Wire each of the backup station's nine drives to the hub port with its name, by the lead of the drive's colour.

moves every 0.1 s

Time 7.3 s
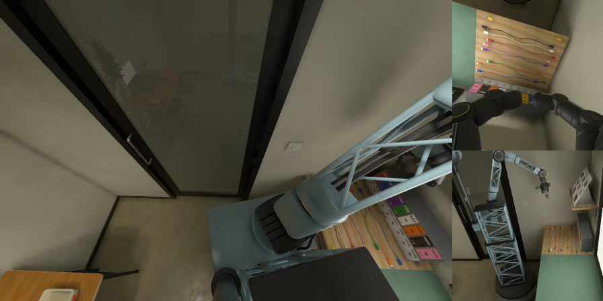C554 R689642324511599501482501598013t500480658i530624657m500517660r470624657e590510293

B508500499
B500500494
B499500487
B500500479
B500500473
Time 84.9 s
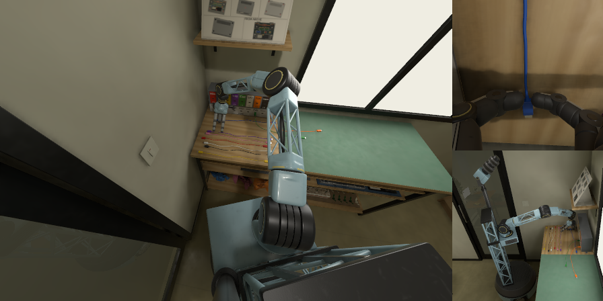C554 R492712477487599498490497401009t500483657i530624658m500515660r470624658e560589395

Rt500522485i500493506m500466474r500491508
Ri500492506r500491507
Rt500523485i500492506m500466474r500492506
Ri500492506m500465474r500492506
R500500500t500523484i500492506r500492505
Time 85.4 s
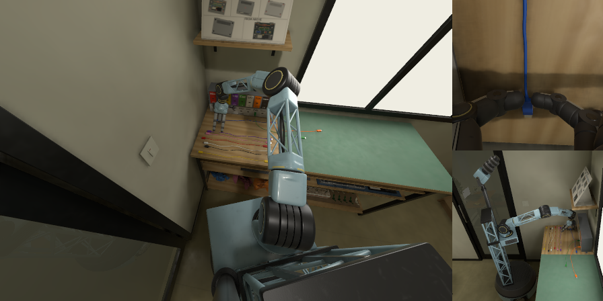C554 R492712477487599498490496401008t500483658i530617663m500515660r470612668e559589396

R500498500r500492505
R500493500i500492506
R500487501i500492505r500494503
R500482500i500492505r500494503
R500481500i500492505r500494503
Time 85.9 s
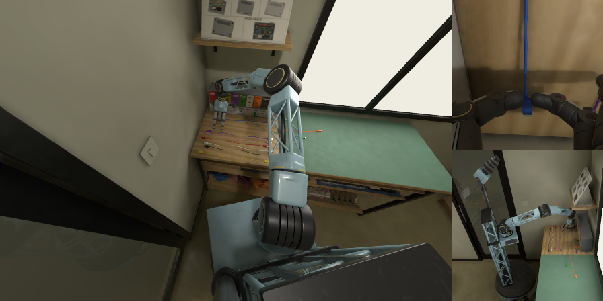C554 R492706477487599498490497401008t500483659i530607670m500514660r470601673e560586394

R500485500i500492505r500494503
hold
hold
Ri500498501r500497501
hold
R500502500
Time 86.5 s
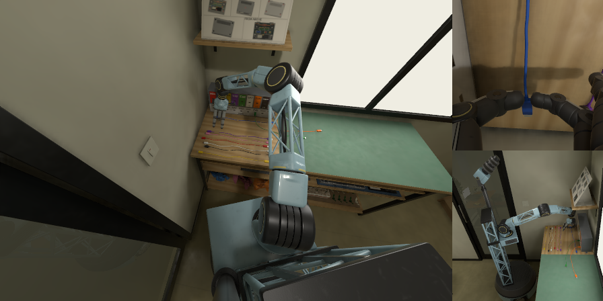C554 R492704477487599498490497401008t500483659i530599675m500514660r470594676e560584394

R500506500
R500512501
R500517501
R500518501
R500514500
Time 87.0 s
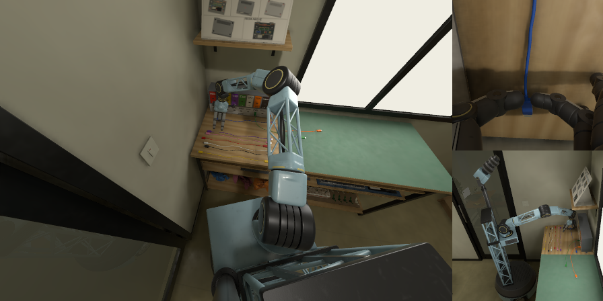C554 R492710478487599497490496401008t500483659i530601674m500514660r470594676e559588395

R500510500
hold
hold
hold
hold
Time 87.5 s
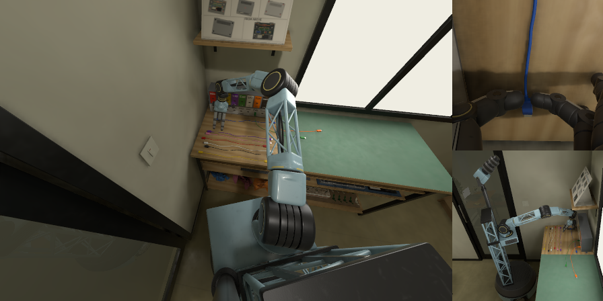C554 R492710478488599494490493401008t500483659i530602673m500514660r470594676e558591396

R500500500500500500500i500496502
hold
hold
hold
Ri500496502
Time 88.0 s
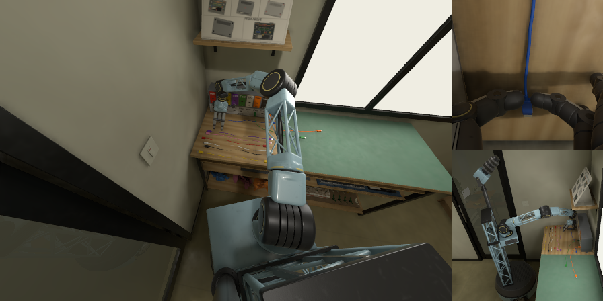C554 R492710478488599493490492401008t500483659i530601674m500514660r470594676e558591396

hold
R500500500500500500500
hold
hold
hold
hold
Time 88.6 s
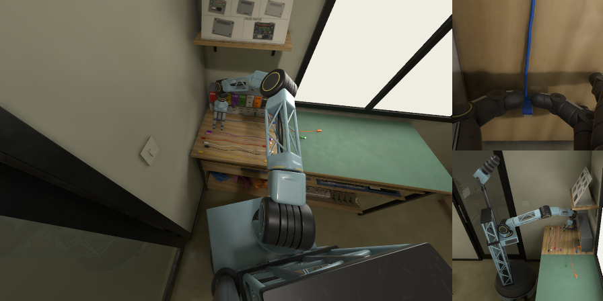C554 R492710478488599493490492401008t500483659i530600674m500514660r470594676e557591396

hold
Rt500513492i500498501m500480488
Rt500500499i500499500m500499500
Rt500499500i500499500m500501500
Rt500499500i500499500
Rt500498500i500499501m500502500
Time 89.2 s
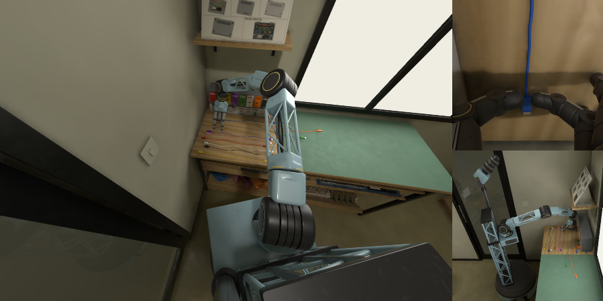C554 R492710478488599493490492401009t500482659i530601673m500515660r470594676e558591396

Rt500498500
Rt500496500m500503500
Rt500497500
hold
hold
Ri500498501
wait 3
Ri500498501
hold
hold
R500503500502500500500
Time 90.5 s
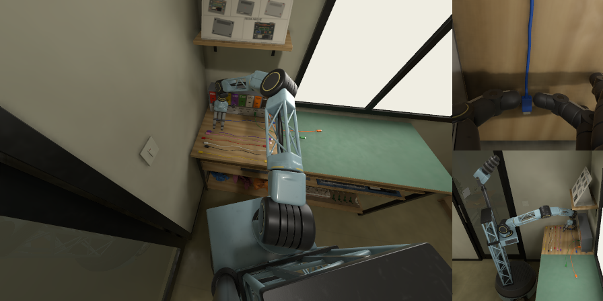C554 R492710478488599493490492401016t500478658i530600674m500518661r470594676e558591396

R501508499504500501500
R500500500500500500500i500497502
Ri500495502
Ri500496502
Ri500498501
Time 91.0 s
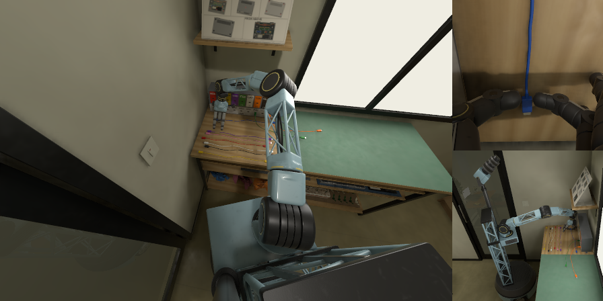C554 R492710478488599492490491401016t500478658i530600674m500518661r470594676e557592396

hold
hold
R500496500504500501500
R500492500506500502500
R500493499505500501500
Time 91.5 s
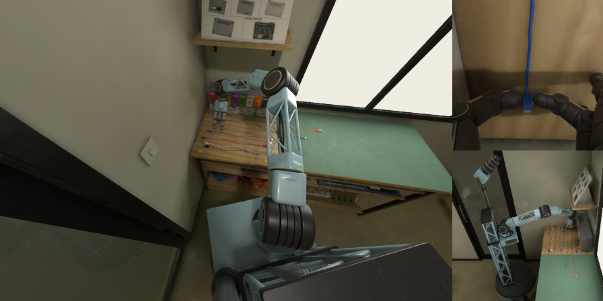C554 R492709478487599497490495401016t500478658i530600675m500518661r470594676e559588395

Ri500502499r500504498
R500500501501500500500t500501500i500514491r500516492
Ri500516490r500517491
Ri500516490r500516490
Rt500501500i500513491r500513490
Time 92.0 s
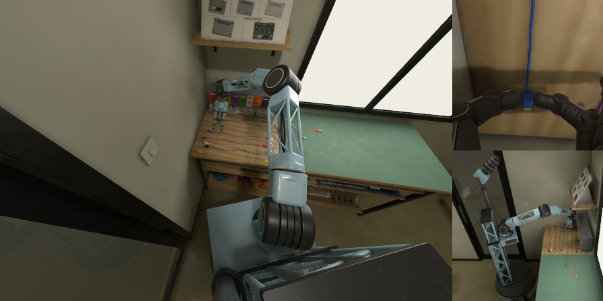C554 R492708478487599499490497401016t500479658i530614666m500518661r470611668e559587395

Ri500509493m500499500r500512491
Ri500506495r500509493
Rr500506495
hold
Ri500501498
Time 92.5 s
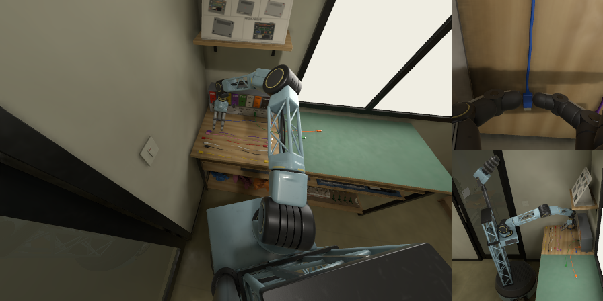C554 R492708478487599499490497401014t500480658i530624658m500517661r470624658e559587395

Ri500501499
hold
Rt500501499
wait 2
R501502499
R501504498
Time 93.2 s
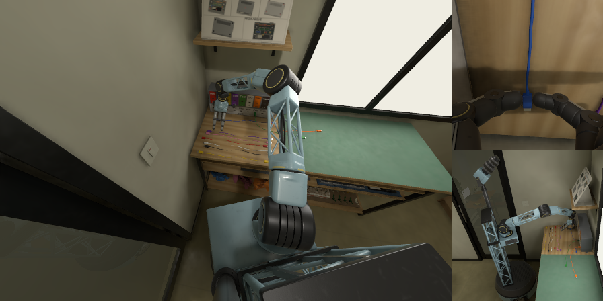C554 R492709478487599499490497401014t500480658i530625657m500517660r470624657e560587395

R502506498
R502505499499501500500
R502505499
R502505498
R501505498
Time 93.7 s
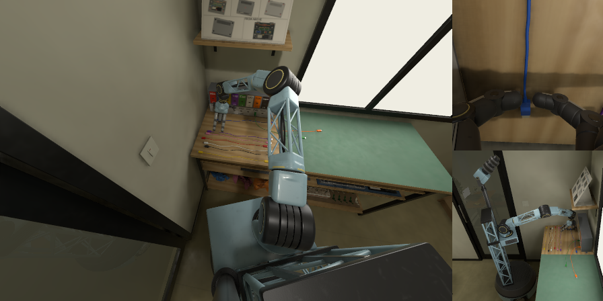C554 R493711477487599498489496401014t500480658i530625657m500517660r470624657e560588395

R499503500
R497502501
R497502500
R498503499
R497504500m500501500
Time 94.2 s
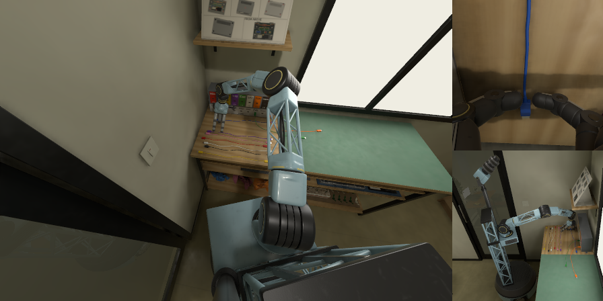C554 R492712477487599498489497401013t500481657i530625657m500517660r470624657e559589395

R500500500t500500501m500501500
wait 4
Rt500499501
hold
R499501500
R499501501
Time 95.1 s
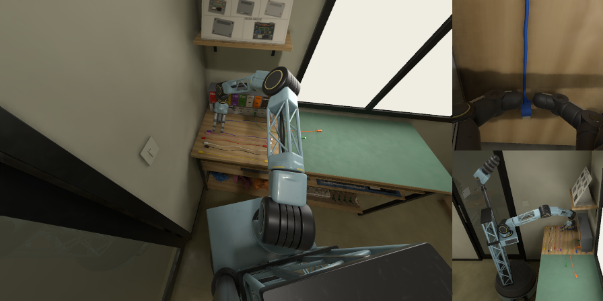C554 R492712477487599498489497401013t500481658i530625657m500517660r470624657e559589395

hold
R499501501
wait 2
R499501500
R498501501
Rt500498501
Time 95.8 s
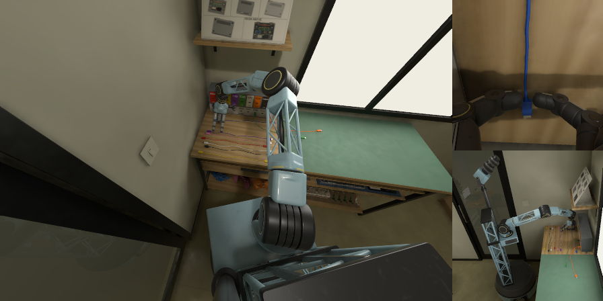C554 R492712478487599498489497401013t500481658i530625657m500517660r470624657e558589396

Rt500498502
hold
hold
Rt500502501m500497500
Rt500504500m500495500
R500502500t500504500
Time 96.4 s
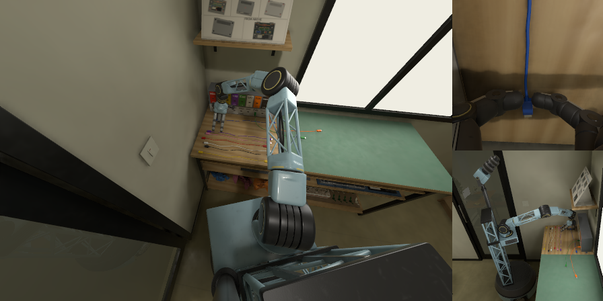C554 R491712478487599498489497401009t500483658i530625657m500515660r470624657e558589396

Rt500499500m500499500
Rt500507496i500497502m500487493r500497503
Rt500515490i500494505m500475482r500493506
Rt500522486i500493506m500466474r500493506
Ri500492506r500492506
Rt500522485i500492506r500492506
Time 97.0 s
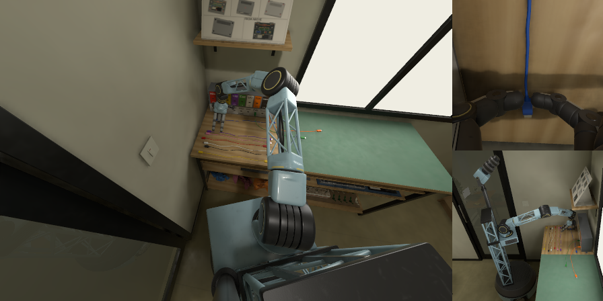C554 R491712478487599498489497401008t500483658i530619662m500515660r470617663e558589396

Ri500492506r500492506
R500501500t500523484i500492506r500492505
R500499500r500492505
R500494500i500492506m500466473r500492505
R500487501i500492505r500492505
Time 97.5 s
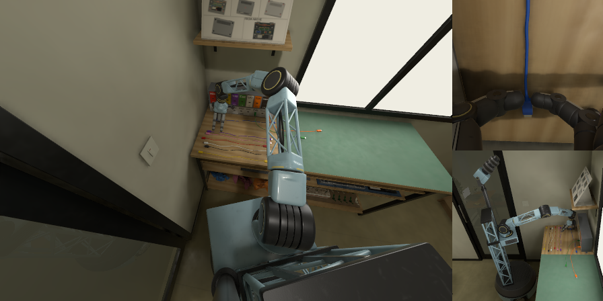C554 R491711478487599497489496401008t500483658i530614666m500515660r470605671e558589395

R500482500i500492505r500493504
R500480500i500492505r500496502
R500485500i500492505
R500493500i500492505r500498500
hold
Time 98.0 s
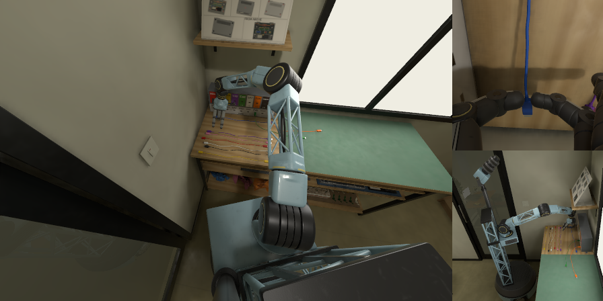C554 R491704478487599498489497401008t500483658i530601674m500514660r470598675e559584394

Rr500497501
hold
Ri500516490r500516491
Ri500520487r500521487
Ri500519487r500521487
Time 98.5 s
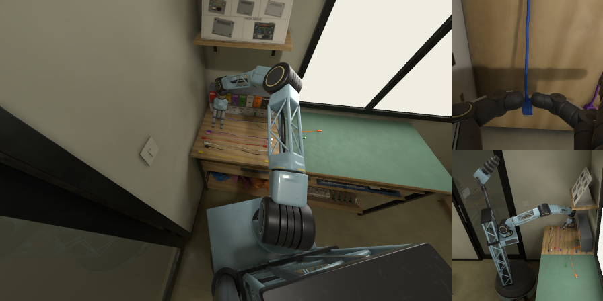C554 R491704478487599498489497401008t500483658i530614666m500514660r470612667e559584394

Ri500515488r500517487
Ri500510491r500511491
hold
Rr500503497
hold
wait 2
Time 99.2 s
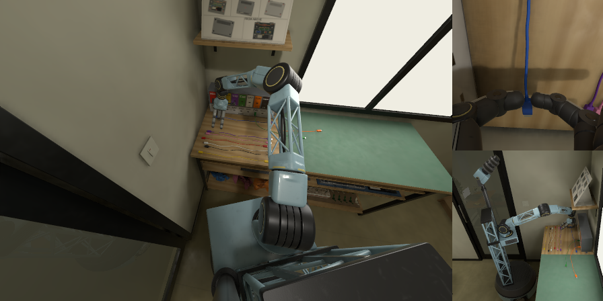C554 R491704478487599498489497401008t500483658i530623659m500514660r470626655e559584394

R500504500
R500509500
R500515500
R500518500
R500516500
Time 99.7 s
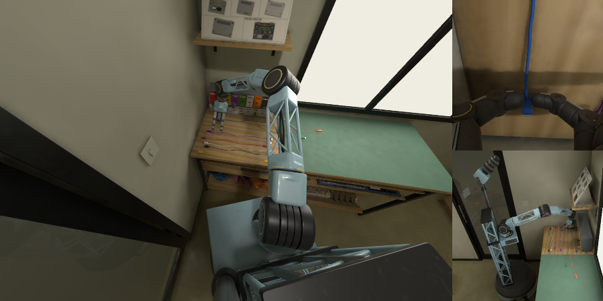C554 R491710478487599498489496401008t500483658i530623659m500514660r470626655e558587395

R501510500
R501504500
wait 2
Rt500518488i500503497m500473481
Rt500506497i500501499m500489495
Rt500499500i500501500m500499500
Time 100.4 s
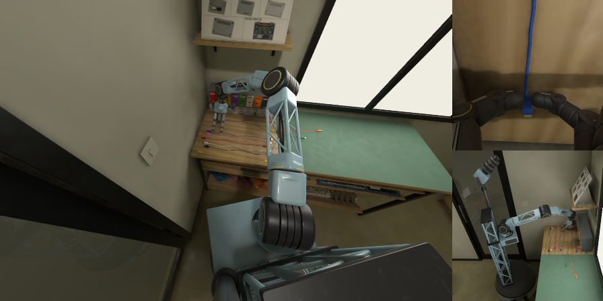C554 R491712478487599498489497401008t500483658i530623659m500514660r470626655e558589396

Rm500501500
Rt500499500i500501499
Rt500498500i500500501m500502500
Rt500496500i500498502m500503500
Ri500500501m500502500
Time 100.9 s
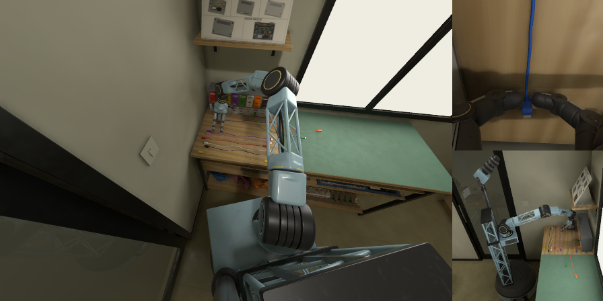C554 R492712478487599498489497401012t500481658i530623659m500516660r470626655e558589396

Rt500496500
hold
Ri500499501
Rt500499501i500498502
hold
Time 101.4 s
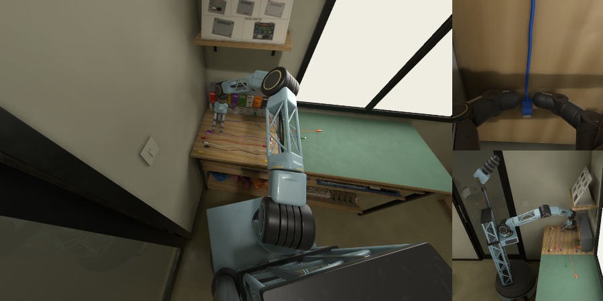C554 R491712478487599498489497401016t500478658i530621660m500517660r470626655e558589396

Rt500501501i500500501
R501501500
R503502499i500502499
R503503499i500502498
Ri500502498
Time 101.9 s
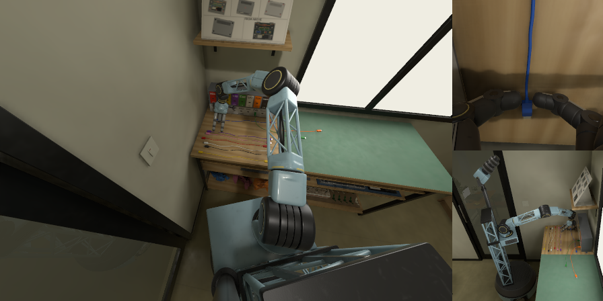C554 R492712478487599498489497401015t500479658i530622659m500517660r470626655e559589396

R500502500i500501499
Ri500499501
Rt500501501i500502498m500498500r500499502
Rt500504500m500495500
Rm500495500
Rt500504500m500495500
Rt500504500m500495500
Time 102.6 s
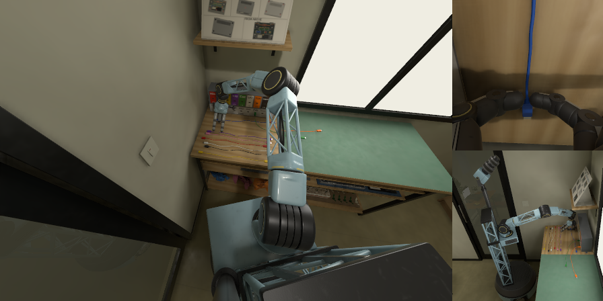C554 R492712478487599498489497401006t500483657i530624657m500512660r470625657e559589396

Rm500495500
Rt500503500m500496500
Rt500504500m500497500
Rt500499500m500499499
Rt500502499i500498502m500495497r500497502
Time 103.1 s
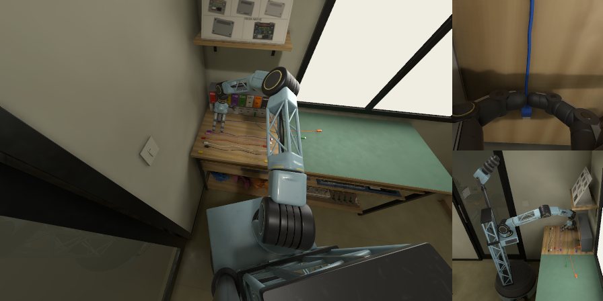C554 R492712478487599498489497401000t500487658i530625657m500508660r470625657e559589396

Ri500496504m500494497r500496504
Ri500495504r500495504
hold
R500499500i500498501
R500495500i500498502r500499501
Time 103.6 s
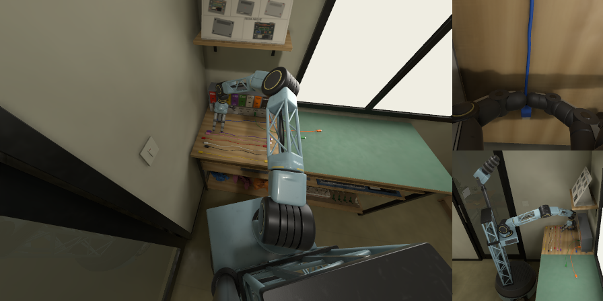C554 R492712478487599498489496401000t500486657i530620661m500507660r470619662e559589396

R500489500i500498502
R500483500t500503498i500497502r500498502
R500481500t500504498i500496503m500494497r500496503
R500483499i500495504m500493496r500495503
R500490499i500495504m500492496r500496503
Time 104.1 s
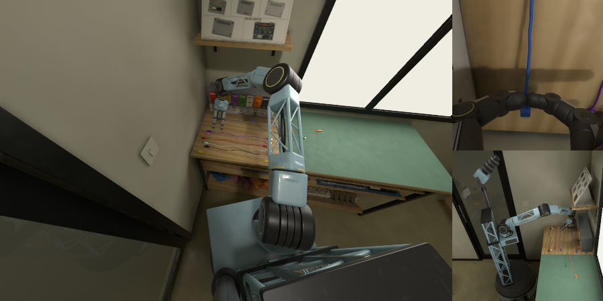C554 R492705478487599498489497401000t500486658i530616664m500507660r470615665e559584394

Rt500505497i500494504m500491495r500495503
Rt500506497i500496502r500495503
R500499500i500496502m500490494r500495503
Rt500507497i500496502m500489494r500496503
Rt500507496i500496503m500488493r500496503
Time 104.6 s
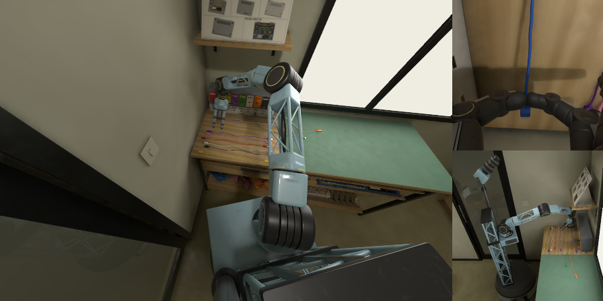C554 R492704478487599498489497401000t500486658i530608669m500507660r470609669e559584394

Rt500508496i500496503r500496503
Ri500496502m500486492r500496502
R500499500t500509495i500496502m500486491r500496502
Ri500496502m500485491r500496502
Rt500510494i500497502m500484490r500497502
Ri500496502m500483489r500496502
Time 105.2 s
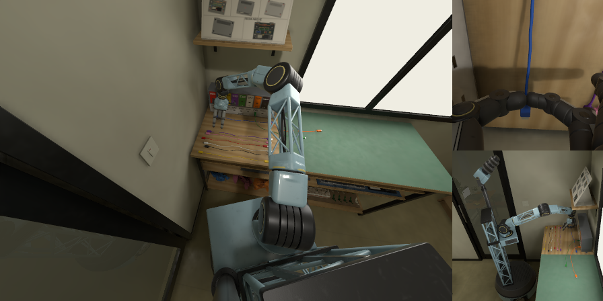C554 R492704478487599498489497401000t500487658i530602673m500507661r470602673e559584394

Ri500489504r500490504
Ri500493503r500494502
Ri500493502r500494502
Ri500493501r500494501
Rr500494501
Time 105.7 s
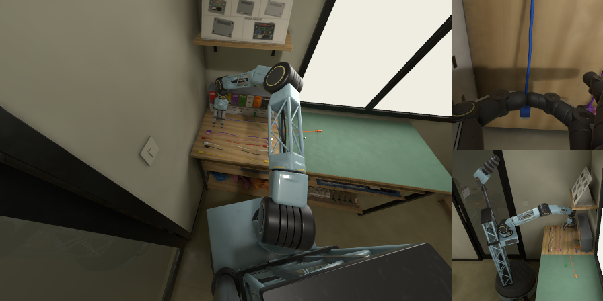C554 R492704478487599498489497401000t500487658i530590677m500507661r470592677e559584394

Ri500493501r500494501
Ri500493501r500493501
hold
hold
hold
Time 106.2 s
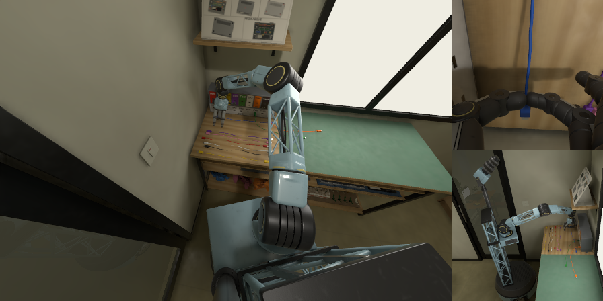C554 R492704478487599498489497401000t500487658i530581678m500507661r470582678e559584394

R500492498500503501500
R502481495501506502500
R504462491501510503500
R506448487501514504500
R507435485502518505500e521448470
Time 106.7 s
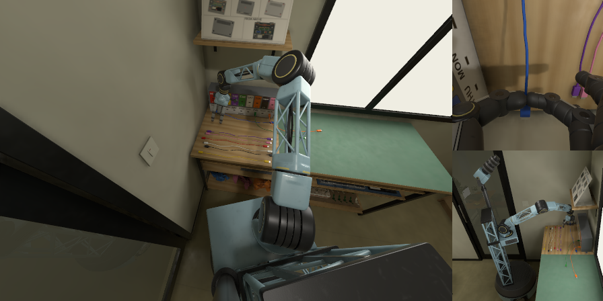C554 R494687474482598503473498404000t500487658i530581678m500507661r470582678e564572388

R508429482502520506500e521443464
R508426482502520506500e517442459
R507427482502520506500e511444456
R507428483503520505500e506447454
R508426485503520504500
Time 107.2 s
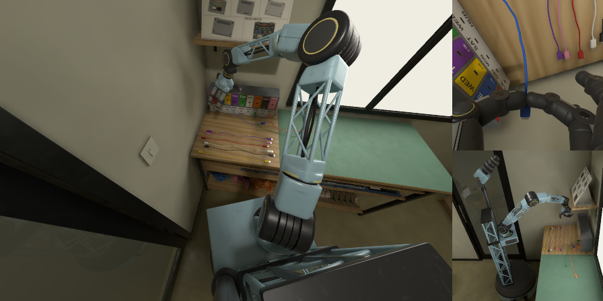C554 R497651466476596516441499419000t500487658i530581678m500507661r470582678e571543367

R509423487502521503500
R510422491501522502500
R509424493501521501500
R509429495500519500500
R507439497500517499500
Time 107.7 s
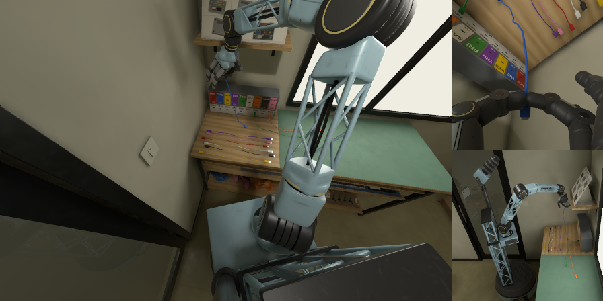C554 R502613462482595526416499446000t500487658i530581678m500507660r470582678e565522344

R505450499499516499500
R501464500499514499500
R497477500500512500500
R493488501500510500500
R489495502500510500500
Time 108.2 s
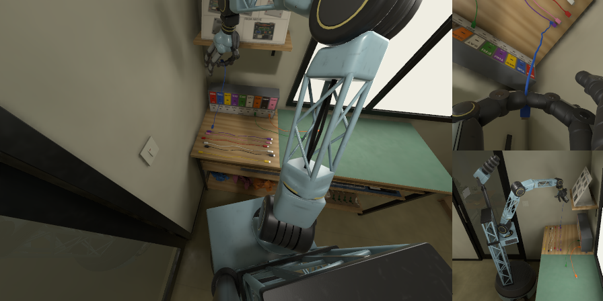C554 R501599462489595529406499466000t500487658i530581678m500507661r470582678e558517338

R486499503500511499500
R484501503500513499500
R481500503500515500500
R480500504500517500500
R481500504500516500500
